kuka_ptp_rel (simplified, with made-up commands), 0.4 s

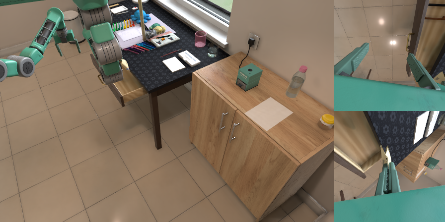R joints -12 -31 35 97 65 165 94, 283 -314 861, -22 -62 -76, 22 -79 58, 2. L joints -30 -16 62 63 53 -139 84, 403 2 908, 0 0 -100, 0 -100 0, 104. Torso joints 326. Base. Camera -1031 -295 1752, 66 -15 -74, -26 -97 -4

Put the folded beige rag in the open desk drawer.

R: PTP_REL {A1 -0.24, A2 -0.02, A3 0.23, A4 -0.26, A5 -0.19, A6 0.36, A7 -0.07}
R: GRIP(0.0)
L: PTP_REL {A1 0.16, A2 -0.12, A3 0.04, A4 0.10, A5 0.00, A6 -0.11, A7 -0.11}
SET_base({forward -0.1, left 7.0, turn_left 0.90})
